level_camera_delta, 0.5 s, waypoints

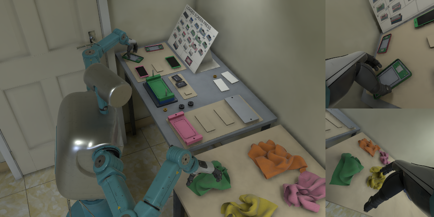R 134 1124 795, 0 100 0, 97 0 23, 96, tips 15 -12 123, 21 106 124, 4 106 125. L -233 1279 1934, -1 100 0, -45 0 -89, 62, tips 15 -8 124, 21 -85 126, 4 -84 126. Base. Camera 1318, -2 68 73, 100 2 0

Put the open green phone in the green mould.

R500500500 L500512500499504500496t500498500i500501500m500502500 B500501500
